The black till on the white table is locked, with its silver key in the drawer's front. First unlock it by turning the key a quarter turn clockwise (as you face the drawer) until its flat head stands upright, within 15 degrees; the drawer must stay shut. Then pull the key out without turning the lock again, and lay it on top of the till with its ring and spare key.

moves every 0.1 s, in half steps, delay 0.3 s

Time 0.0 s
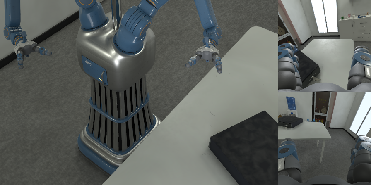C548 R375806578561507421422491439115t500428616i515570617m485570617e358737659 L572805562472507404405513529115t500572616i515429617m485429617e556749661

hold
R500504500 L500504500
R500514500e500514500 L500514500e500514500
R500528500e502528501 L500528500e498528499
R500540500e500540500 L500540500e500540500
R500548500e497546498 L500548500e503548502
R500548500e497546498 L500548500e503548502
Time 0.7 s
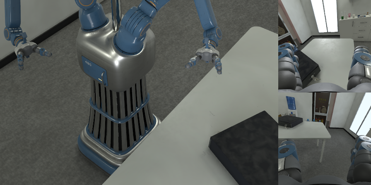C548 R375809578561507421422491439115t500428616i515570617m485570617e358739659 L572808562472507404405513529115t500572616i515429617m485429617e556751661

R500542500e498542499 L500542500e500542500
R500538500e500538500 L500538500e500538500
R500538500e500538500 L500538500e500538500
R500538500e500538500 L500538500e500538500
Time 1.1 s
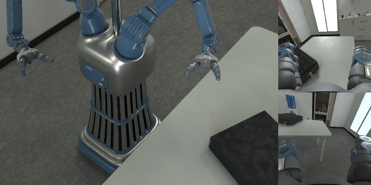C548 R375819578561507421422491439115t500428616i515570617m485570617e357749659 L572818562471507404405513529115t500572616i515429617m485429617e556761662

R500536500e502538501 L500538500e500536500
R502538501e502538501 L500538500e498538499
R502540501e502540501 L500538500e498540499
R500540500e502540501 L500540500e498540499
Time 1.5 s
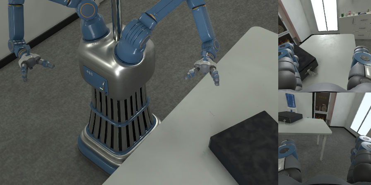C548 R375829578561507421422491439115t500428616i515570617m485570617e357760659 L572828562472507404405513529115t500572616i515429617m485429617e556772662

R500534500e503536502 L500534500e497536501
R500522500e505526503 L500522500e496526500
R500508500 L501510503
hold
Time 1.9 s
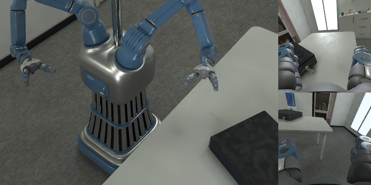C548 R376837578561507421422491439115t500428616i515570617m485570617e357766659 L572836562471507404405513529115t500572616i515429617m485429617e556779661

L500500500
hold
hold
L503506495509488505500t500498500i500503500m500503500
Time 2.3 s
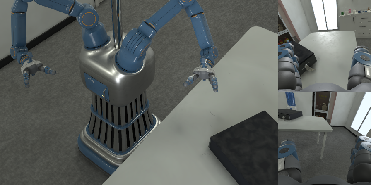C548 R376839578561507421422491439115t500428616i515570617m485570617e358770659 L572837562472507404405513529115t500572616i515429617m485429617e556782662

L509512489517478510500t500492500i500509500m500509500
L509514489519474511500t500488500i500512500m500512500
L509514489519472511500t500489500i500511500m500511500
L509516489519472511500t500489499i500510499m500510499
L510518487517472510500t500489500i500511500m500511500
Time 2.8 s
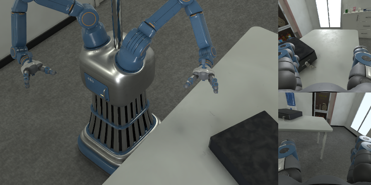C548 R375839578561507421422491439115t500428616i515570617m485570617e358770659 L573839561481514403402506520110t500568616i515435618m485435618e553779662

L510518487516472512500t500489500i500511500m500511500
L512518488515472511500t500488500i500512500m500512500e494536529
L511516490513476510500t500489500i500512500m500512500e496558535
L501514491511484509500t500489500i500512500m500512500e500546523
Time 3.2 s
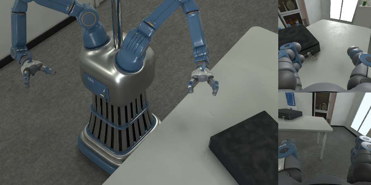C548 R375839578561507421422491439115t500428616i515570617m485570617e358770659 L575842558498525403400497501088t500556616i515446617m485446617e551779664

L497512489507486509500t500488500i500512500m500512500e510480483
L504516489507482509500t500488500i500512500m500512500e520420431
L515524486511474509500t500488500i500513500m500513500e523398398
L519528483513468510500t500487500i500513500m500513500e526414385
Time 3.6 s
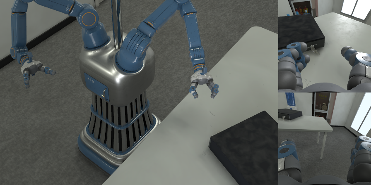C548 R376839578561507421422491439115t500428616i515570617m485570617e358770659 L576846556513535407402489482060t500542616i515460618m485460618e552785668

L519532483512466512500t500487500i500513500m500513500
L520536482509466512500t500493498i500505498m500505498
L520542477506466510500t500497499i500503499m500503499
L523550472499466509500t500497499i500503499m500503499
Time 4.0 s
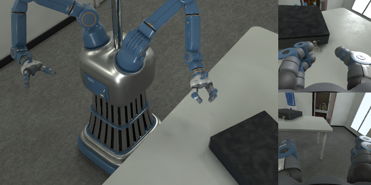C548 R375839578561507421422491439115t500428616i515570617m485570617e358770659 L578851553526542413407485465037t500531616i515471618m485471618e556770651

L526560467490468508500t500489496i500509497m500509497e558572448
L528564463484474507500t500498500i500503500m500503500e561606475
L528564463475484506500t500494497i500505498m500505498
L525558466468492507500t500503502i500498502m500498502
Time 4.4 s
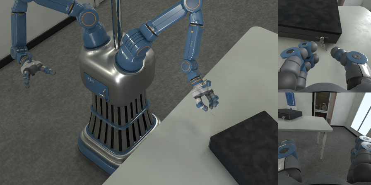C548 R375839578561507421422491439115t500428616i515570617m485570617e358770659 L584862546545548424422479441022t500523615i515478617m485478617e567774628

L521548468466500506500t500498499i500502499m500502499
L517536475471504506500t500493497i500506498m500506498
L512524484478504506500t500502502i500499501m500499501e504564514
L507512492486504504500t500504502e500534507
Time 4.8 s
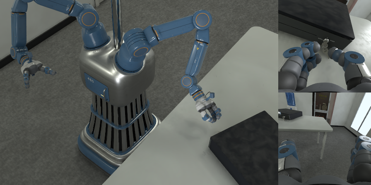C548 R376839578561507421422491439115t500428616i515570617m485570617e358770659 L589874539551537422430465437013t500518614i515482616m485482616e575795629

L502504497e500512504
L502500501497500501500e500502500
hold
L500500500
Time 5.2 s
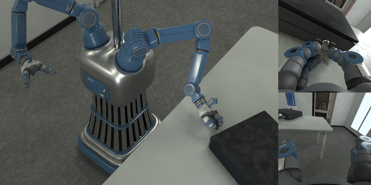C548 R375839578561507421422491439115t500428616i515570617m485570617e358770659 L592880535547525415430452447014t500519615i515482617m485482617e577811633

R500502500
R500506500 L500498500
R500512500e498510499 Le498500503
R500518500e500518500 Le498500503
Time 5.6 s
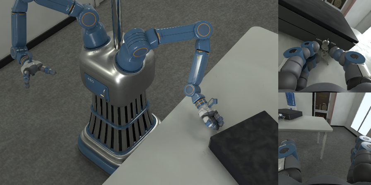C548 R376839578561507421422491439115t500428616i515570617m485570617e358770659 L592880535547524415430451447018t500521616i515481617m485481617e577811633

R500522500e502524501 Le498500503
R500526500e502528501 Le496498502
R500530500e502532501 Le496498502
R500534500e500534500 Le494500503
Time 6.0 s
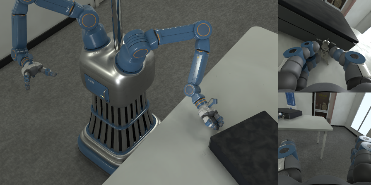C548 R375843578561507421422491439115t500428616i515570617m485570617e358774659 L592880535547524415431451447018t500521616i515481617m485481617e576811633

R500538500e500538500 Le494500503
R500540500e500540500 Le491500504
R500540500e500540500 Le489500503
R500540500e500540500 Le489498503
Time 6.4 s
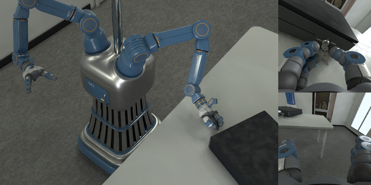C548 R376851578561507421422491439115t500428616i515570617m485570617e358782659 L592880535547524415431451447018t500521616i515481617m485481617e575811634

R500540500e500540500 Le487500502
R499536502e501538503 Le487500502
R501532503e501534503 Le487500502
R502530501e500530500 Le489502503
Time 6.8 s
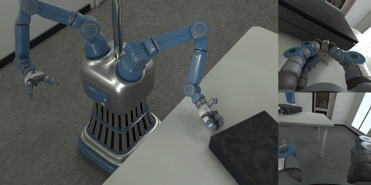C548 R375859578561507421422491439115t500428616i515570617m485570617e358789659 L592880535547524415431451447018t500521616i515481617m485481617e573811634

R500526500e499526497 Le489502503
R500520500e500520500 L500500500e492502502
R500514500e500514500 L500502500e495502501
R500508500
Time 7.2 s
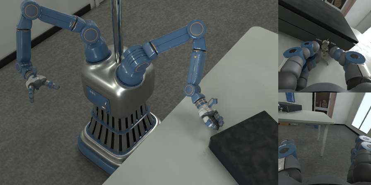C548 R376867578561507421422491439115t500428616i515570617m485570617e358798659 L592880535547524415430451447018t500521616i515481617m485481617e570811635

hold
hold
hold
L505502487
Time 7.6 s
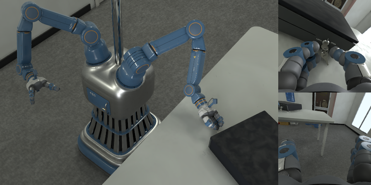C548 R375869578561507421422491439115t500428616i515570617m485570617e358800659 L592880535547524415431451447018t500521616i515481617m485481617e569811635

L512506475
L514510471
L515510474
L512508479
L508504486
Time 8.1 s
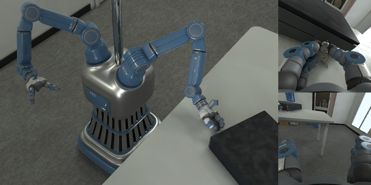C548 R375869578561507421422491439115t500428616i515570617m485570617e358800659 L593881532547524415430451447018t500521616i515481617m485481617e571812632

L504500493
hold
hold
hold
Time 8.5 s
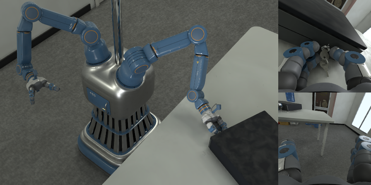C548 R375869578561507421422491439115t500428616i515570617m485570617e358800659 L596882527547524415430451447018t500521616i515481617m485481617e572815628

Lt500502500i500509499m500509499
Lt500488498
Lt500487498i500509499m500509499
Li500509498m500509498
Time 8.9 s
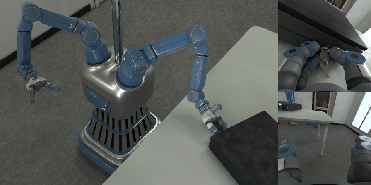C548 R375869578561507421422491439115t500428616i515570617m485570617e358800659 L596882527547524415430451447018t500521616i515481617m485481617e572815628

Li500509498m500509498
Lt500496499i500509498m500509498
Li500509497m500509497
Li500509497m500509497
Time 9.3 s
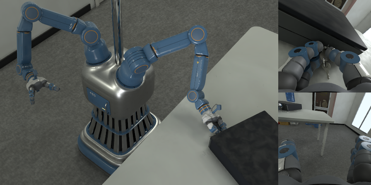C548 R375869578561507421422491439115t500428616i515570617m485570617e358800659 L596882527547524415430451447000t500511614i515489617m485489617e572815628

Li500508496m501509496
Li500505498m502509496
Li500502500m503508496
Lm505508496
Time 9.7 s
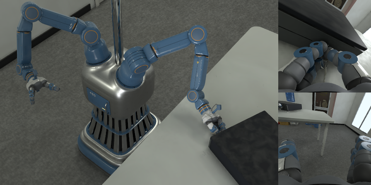C548 R375869578561507421422491439115t500428616i515570617m485570617e358800659 L596882527547524415430451447000t500510615i515497616m484496617e572815628

Lm506508495
hold
hold
hold
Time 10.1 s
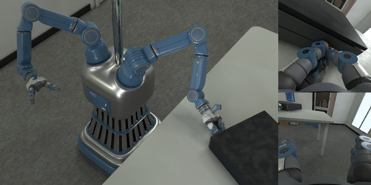C548 R375869578561507421422491439115t500428616i515570617m485570617e358800659 L596882527547524415430451447000t500510615i516498617m484498617e572815628

Lm501504497
L501500498501500498500m501503498
L499500497508504486500m502503498
L499500497515508474500m504506496
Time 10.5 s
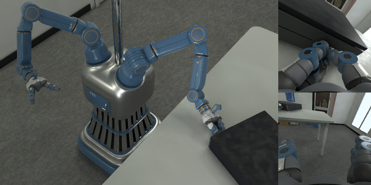C548 R375869578561507421422491439115t500428616i515570617m485570617e358800659 L596882527547524415430451447000t500510615i516498617m484498617e572815628

L499500497520510470500m505508494
L499500497520508470500m506510493e493476477
L498500496518508469500
L498500496518510469500i499500499m502502499
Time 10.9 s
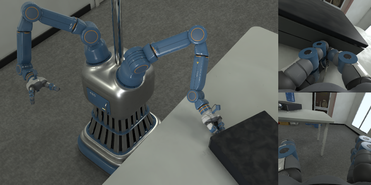C548 R375869578561507421422491439115t500428616i515570617m485570617e358800659 L596882527547524415423465447000t500510615i516498617m483498616e571811624

L496500495521510468500i499498501m503503498
L496500495521510468500i499496501m504505497
L497500494520512470500i499501498m506506496
L498500492520512470500i500506496m507508495
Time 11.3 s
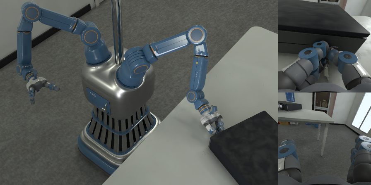C548 R376869578561507421422491439115t500428616i515570617m485570617e358800659 L596882527548525416414492449000t500511615i515498617m483498616e570806618

L496502491521512468500i501513491m507510493
L495502488521512468500
L494504487520512470500
L497502494520512470500i501503499m501501499
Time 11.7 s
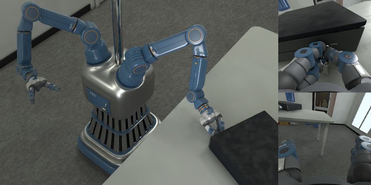C548 R376869578561507421422491439115t500428616i515570617m485570617e358800659 L595882528548525416412519456000t500511616i513492619m484498616e568802613

L496500495521512468500m501499500
L498502496520510470500m502498500
L498502496518510469500m504500499
L499502497518510469500m507503497
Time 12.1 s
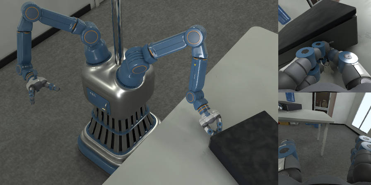C548 R376869578561507421422491439115t500428616i515570617m485570617e358800659 L594882527547527416417546468000t500511615i516499616m483499616e566799608

L499502497520510470500m508506496
L498502499520510470500
L498502499518510469500
L497502498518512469500m502506497
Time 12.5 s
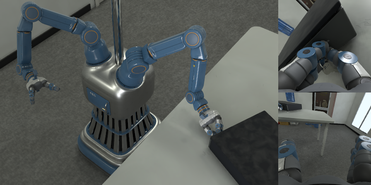C548 R376869578561507421422491439115t500428616i515570617m485570617e358800659 L594883526547528416428568483000t500510615i516499616m483498616e564797603

L497502498518512469500m503508495
L497502498516510472500m505508495
L498502499510506483500m507508495
Li499501499m509508494
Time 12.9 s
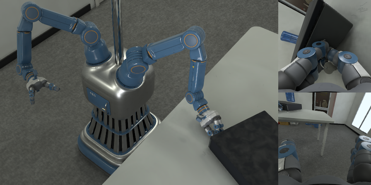C548 R376869578561507421422491439115t500428616i515570617m485570617e358800659 L594883526547529416446584499000t500510615i516499616m483498616e562796600

Lm511508494
hold
hold
Lm502500500
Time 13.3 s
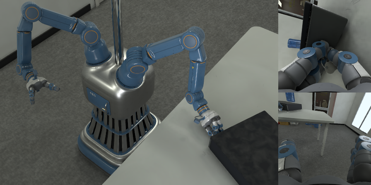C548 R376869578561507421422491439115t500428616i515570617m485570617e358800659 L594883526547529416456590506000t500510615i516499616m483500615e562796599

Lt500498499
L498500499497498510500t500499500i500501500m501500500
L501500498493494517500t500501500i500499499m501500500
L501500498490494517500t500502500i500495499
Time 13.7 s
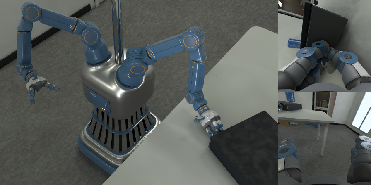C548 R376869578561507421422491439115t500428616i515570617m485570617e358800659 L594883526547529416456589506000t500510615i516498616m482499616e562796599

L501500498491494516500t500503500i500496497m502499501
L501498498494496510500t500503500i500493500m502498501
Lt500507500i500490501m502494503
R500500500 Li499490502m503485499
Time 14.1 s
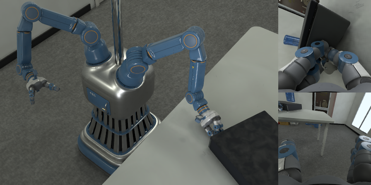C548 R376869578561507421422491439115t500428616i515570617m485570617e358800659 L594883526547529417445584499000t500512615i516497614m481498616e562796600

Lt500504500i499492502m503481498
Li499494502m504481495
Lm504481497
Li500495502m502492501
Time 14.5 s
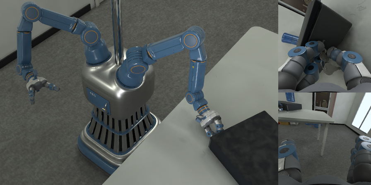C548 R376869578561507421422491439115t500428616i515570617m485570617e358800659 L594883526547529417444583497003t500517615i516489615m482494618e562796600

Lm500501503
Li500494503m499507502
Lm499506502
Li500494503
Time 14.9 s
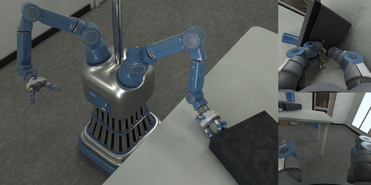C548 R375869578561507421422491439115t500428616i515570617m485570617e358800659 L594883526547529417444583498014t500518615i515486616m486477615e562796600

Li500493503
L501500498
Li500493504
Lt500498501i500500502m500504500
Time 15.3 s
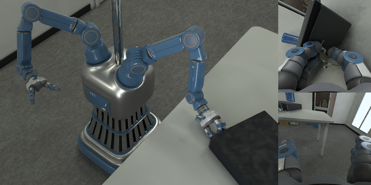C548 R375869578561507421422491439115t500428616i515570617m485570617e358800659 L594883526547529416444583498011t500518615i515485616m485482618e562796600

Lt500489498i500509499m500509499
hold
Li500509498m500509498
Lt500496498i500509498m500509498
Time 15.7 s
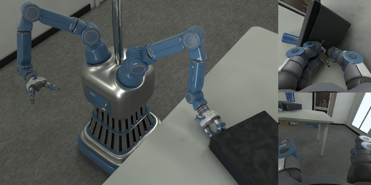C548 R375869578561507421422491439115t500428616i515570617m485570617e358800659 L593883526547529416444583497007t500516616i515487617m485485618e562796600

Lt500498498i500509497
Lt500497498i500509497m500509498
Lt500498498i500509496m500509497
Lt500498499i500506498m500509497
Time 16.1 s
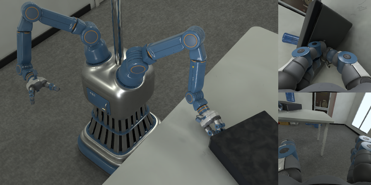C548 R375869578561507421422491439115t500428616i515570617m485570617e358800659 L594883526547529417444583497000t500508614i515495616m485489619e562796600

Li500503499m500509496
Lt500498499
Lm501512494
Li499502499
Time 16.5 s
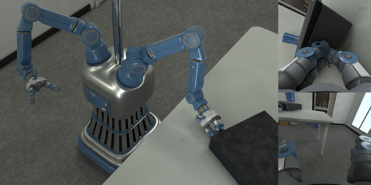C548 R375869578561507421422491439115t500428616i515570617m485570617e358800659 L594883526547529417444583497000t500509614i516498616m484492619e562796600

hold
hold
Lt500496497
Lt500494496
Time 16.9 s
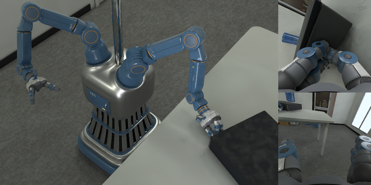C548 R376869578561507421422491439115t500428616i515570617m485570617e358800659 L594883526547529417444583497000t500509614i516499616m482498616e562796600

Lt500492495
L496500502t500491494
L495500504t500490493
L496502507t500490492
L495502509
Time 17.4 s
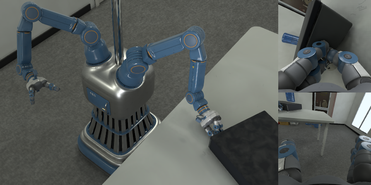C548 R376869578561507421422491439115t500428616i515570617m485570617e358800659 L594883526547529417444583497000t500508614i516499616m482499616e562796600

L493500512
L492500514
L490500517
L491502520
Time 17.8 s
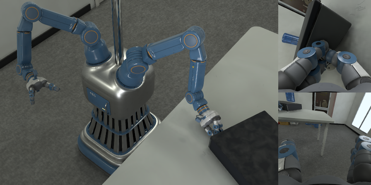C548 R376869578561507421422491439115t500428616i515570617m485570617e358800659 L593883526547529416444583497000t500505612i517498617m481498616e562796601

L489502523
L487500527
L490498517t500505504
L496498507t500507505
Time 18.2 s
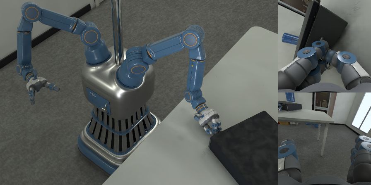C548 R375869578561507421422491439115t500428616i515570617m485570617e358800659 L591883530547529417444583497000t500505611i517498617m480500616e562795602

Lt500510506
Li498502499
hold
Lt500499499
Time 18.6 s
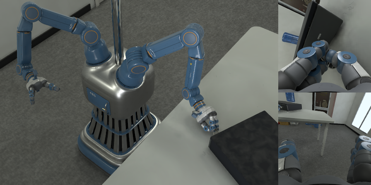C548 R375869578561507421422491439115t500428616i515570617m485570617e358800659 L590883533547529417444583498000t500508614i517498616m480502614e561794603

hold
L500498500
L501464503505504507500
L500420504511510516500
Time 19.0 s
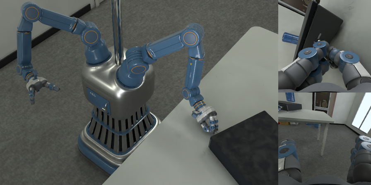C548 R375869578561507421422491439115t500428616i515570617m485570617e358800659 L590883533547529417444583497000t500514617i516500616m482504613e561794603

L502400501516512521500e383394494
L510402492518510525500e384416485
L519420479520506526500e403446468
L525438469523502525500e436472467
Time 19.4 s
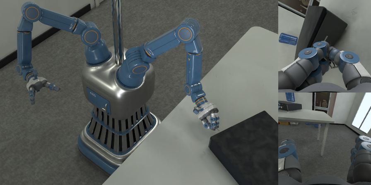C548 R375869578561507421422491439115t500428616i515570617m485570617e358800659 L590871533540537416438578505000t500514616i516500616m482504613e545778602

L528456463523498525500e478490487
L531472463519494523500
L530482460517492519500
L532494456515490518500
